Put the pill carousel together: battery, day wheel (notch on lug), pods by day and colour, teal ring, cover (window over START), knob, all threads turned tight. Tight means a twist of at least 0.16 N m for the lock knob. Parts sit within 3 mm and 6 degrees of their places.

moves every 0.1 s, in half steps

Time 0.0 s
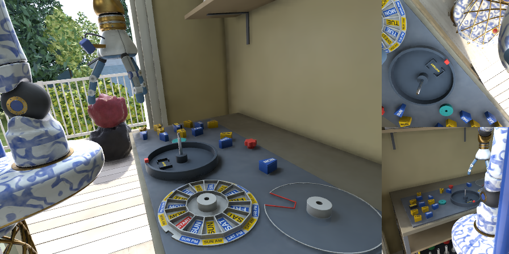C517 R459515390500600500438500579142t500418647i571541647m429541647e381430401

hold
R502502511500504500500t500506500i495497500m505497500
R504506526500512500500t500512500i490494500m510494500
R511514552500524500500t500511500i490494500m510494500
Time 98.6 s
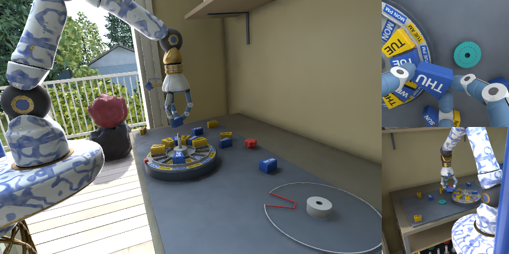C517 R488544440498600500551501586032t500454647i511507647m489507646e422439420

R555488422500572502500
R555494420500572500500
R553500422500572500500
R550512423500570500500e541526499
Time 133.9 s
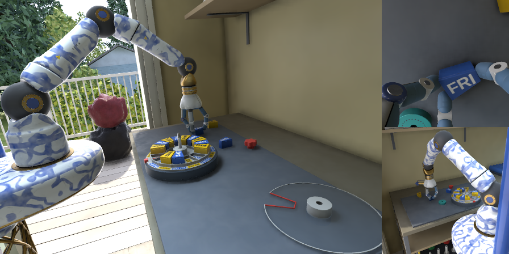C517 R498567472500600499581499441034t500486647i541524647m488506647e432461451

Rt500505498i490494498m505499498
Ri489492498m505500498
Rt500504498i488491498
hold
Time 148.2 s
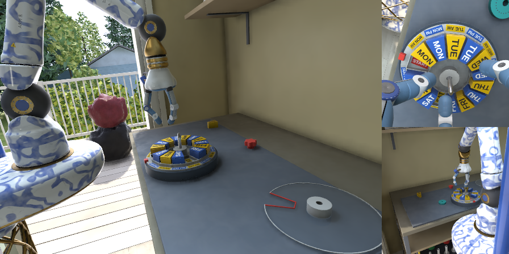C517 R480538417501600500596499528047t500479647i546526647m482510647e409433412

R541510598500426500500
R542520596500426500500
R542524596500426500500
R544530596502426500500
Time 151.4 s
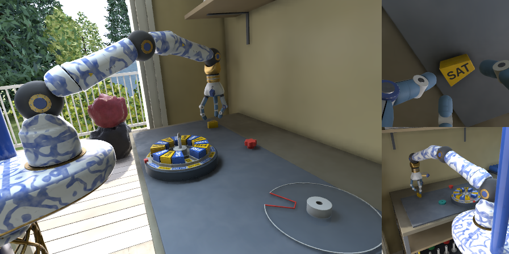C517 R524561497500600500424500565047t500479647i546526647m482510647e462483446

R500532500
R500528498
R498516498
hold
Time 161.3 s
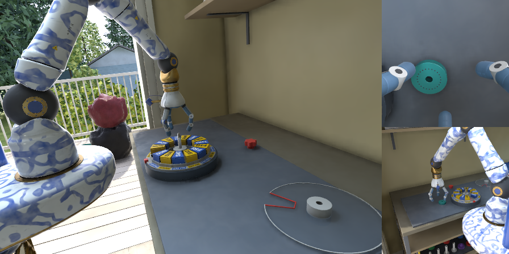C517 R482561458500600500553500585080t500452647i542524647m458524647e436443418

B492477500
B496489500
hold
hold
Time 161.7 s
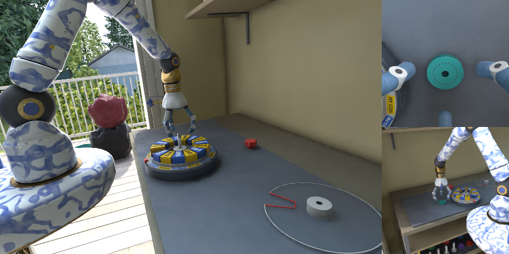C517 R483561453500600500553500585080t500452647i542524647m458524647e439443412

hold
hold
hold
R500518500t500501500i499500500m501500500
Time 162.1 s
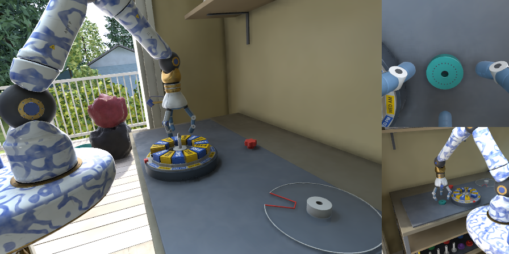C517 R483562453500600500553500585080t500452647i542524647m458524647e439443412

R500534500t500505500i496498500m505498500
R500540500
R498536498t500505500i495498500m504497500
R498524498i496498499m504498499
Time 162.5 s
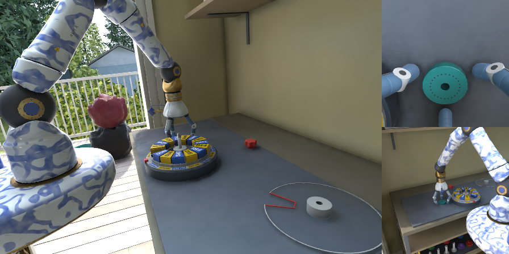C517 R483570453500600500553500585070t500458647i538522647m463521647e442447415

Rt500509498i488493497m512493497
Rt500501500i499499500m501500500
hold
Rt500496501m495503501
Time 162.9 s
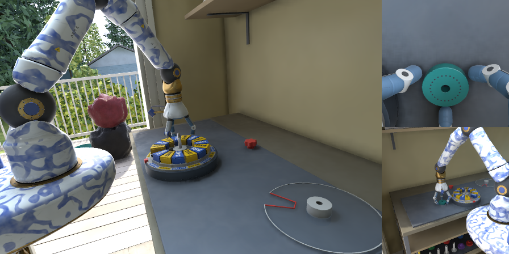C517 R483570453500600500553500585062t500460646i534519646m467520646e442447415

Rt500504500i496498500m504498500
Ri496498500m504497500
Rt500505500i496498500
Rt500502500i499499500m501499500
Rt500506499i492495498m508495498
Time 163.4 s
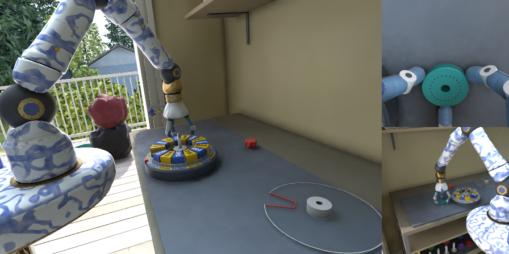C517 R483570453500600500553500585055t500464646i531518647m469518646e442447415

Rt500515495i481489493m519489493
Rt500522492i473484488m527485488
Rt500519494i477487490m523487490
R500494500t500516495i480488492m521489492
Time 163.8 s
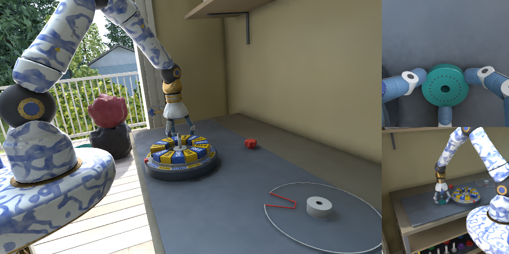C517 R483570453500600500553500585049t500467646i528516646m472516646e442447415

R500486500t500514496i482489493m518490493
R499474494t500512496i484490494m517491494
R501458480t500511497i486491495m515492495
R503440460t500510497i487492495m514493495
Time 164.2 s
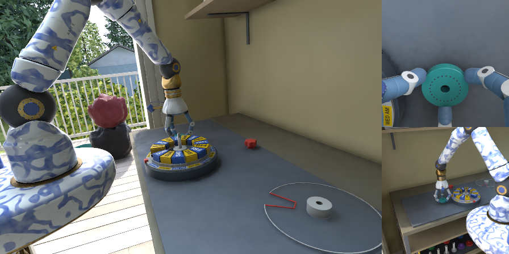C517 R483564451500600500553500585050t500467646i528516646m471516646e440444412

R506426438i487492496
R506420421t500510497i488493496m513494496
R505422413
R506432411t500509497m512494496
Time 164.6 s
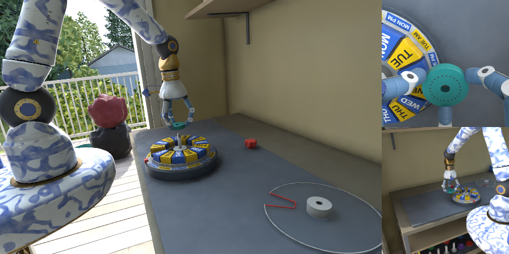C517 R485548435501600501553499585050t500467646i529517646m471516646e430436398

R506446411
R507470413i488493496
R506496417
R505512431t500510497i487492495m513493495
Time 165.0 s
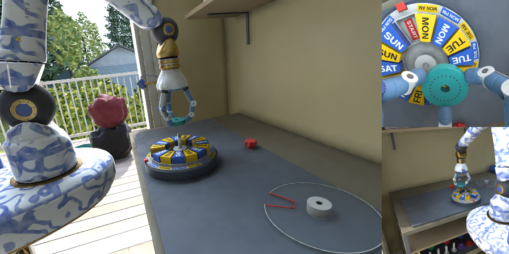C517 R487541416500600501553499585050t500467646i529516646m471516646e423432390

R503518451
R504514474
R502506490
R500500498t500511497
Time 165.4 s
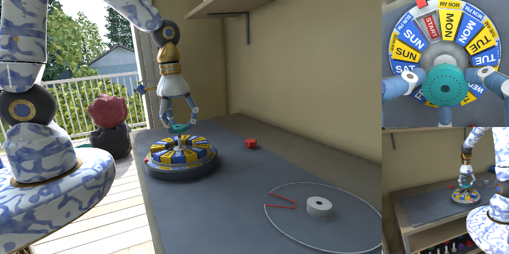C517 R487543409500600500553500585050t500467646i529516646m471516646e424432389

hold
hold
R500504500
R500510500
R500518500
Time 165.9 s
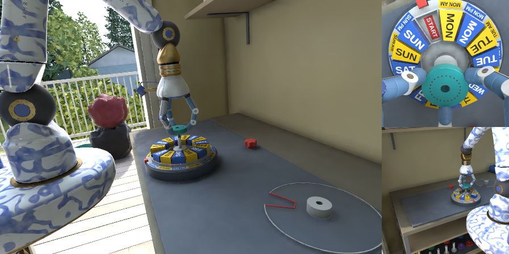C517 R487544409500600500553500585050t500467646i529516646m471516646e424433389

R500524502
R500532500
R500538500
R500536500
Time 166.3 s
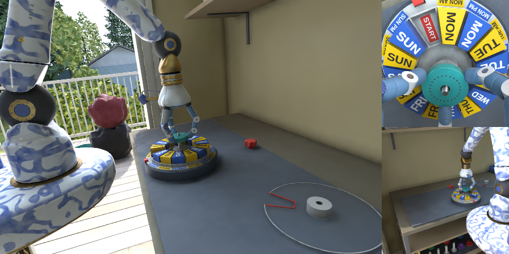C517 R487551409500600500553500585050t500467646i529516646m471516646e429434391

R500530500
R498520500
R498512500
R500506500
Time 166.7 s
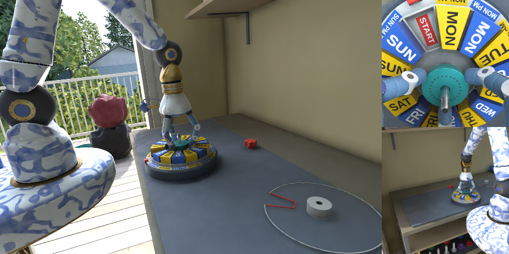C517 R487556409500600500553500585050t500467646i528517646m471516646e432435392

hold
R500500500
hold
Rt500508498i491493497m511495497
Rt500503499i497498499m504498499
Rt500499500i500501500m499500500
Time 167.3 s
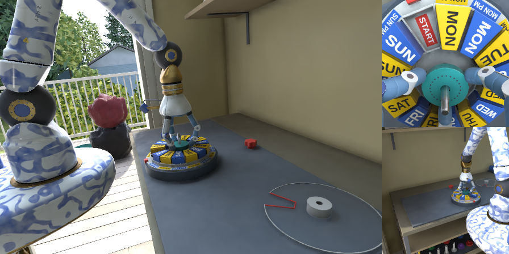C517 R487557409500600500553500585052t500466646i529517646m471517646e432435392

Rt500499500i501501500m499501500
Rt500498500i501501500m499501500
Rm499501500
R500498500i501500500
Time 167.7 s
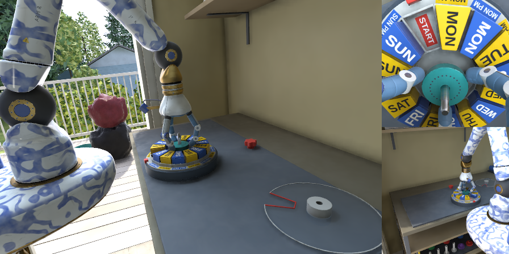C517 R487557409500600500553500585056t500464646i530518646m469518646e432435392

R500490500
R500478500i501500500
R503456497t500499500i501501500m499501500
R509440490i501501500
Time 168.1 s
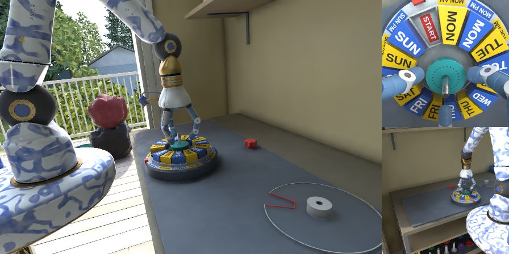C517 R488550408500600500553500585057t500463646i531518646m468518646e429434391

R527436469
R550442450
R569468432i501500500
R582496418
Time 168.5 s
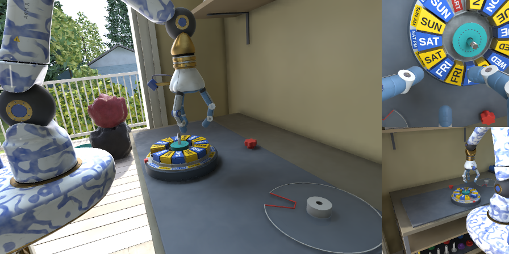C517 R498540398500600500553500585058t500463646i532519646m468519646e429434388

R587518413
R588532411
R587540413
R587540413
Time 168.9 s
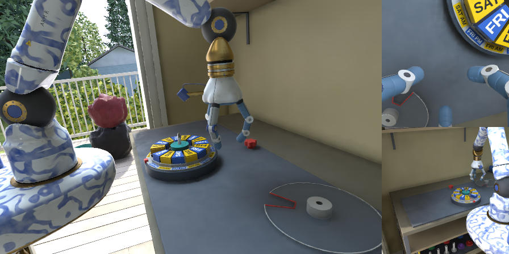C517 R520547377499600500553500585059t500463646i533519646m468519646e447442385

R587540413498498498500
R588540411
R588540411
R585540413
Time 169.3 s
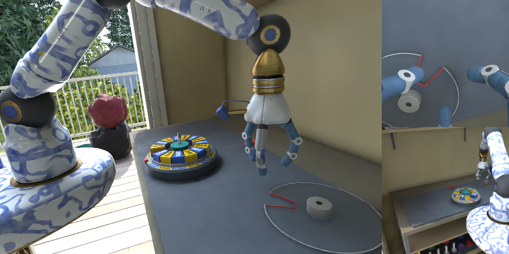C517 R539556358499600500552501585059t500463646i533519646m468519646e465457376

R585536417
R579528424
R558520441
R537514463
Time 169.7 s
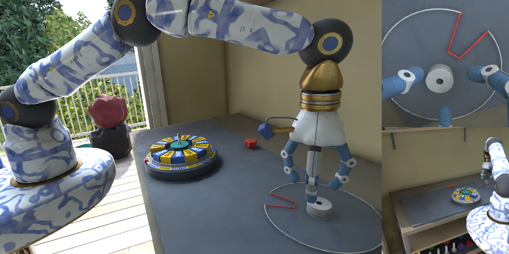C517 R553561344499600500552500585059t500463646i533519646m468519646e478477366

R518508484
hold
hold
hold
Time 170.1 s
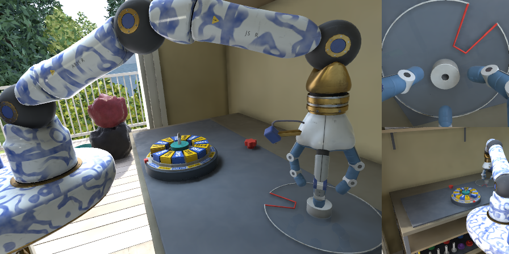C517 R556562342500600500552500585059t500463646i533519646m468519646e479480365

hold
R500514500
R500530500
R502536500
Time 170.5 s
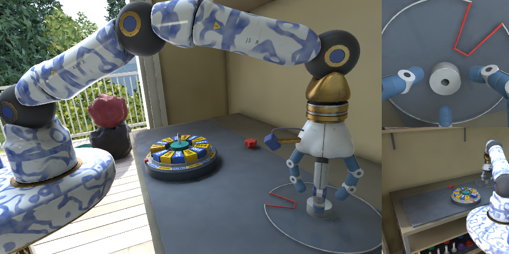C517 R556566342500600500552500585059t500463646i533519646m468519646e480482365

R500532500
R500520500
hold
R500500500
hold
Rt500502500i498499500m502499500
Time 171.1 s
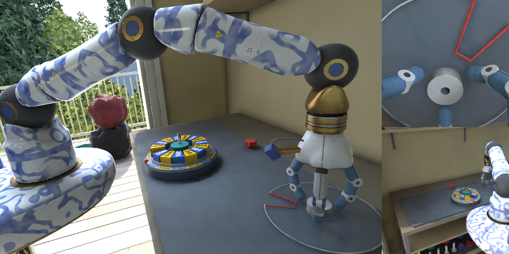C517 R556570342500600500552500585059t500463646i532519646m468519646e481483365

Rt500508500i493496500m507496500
Rt500511500i490494500m510495500
Rt500502500i497498500m503498500
Rt500510497i487492495m513492495
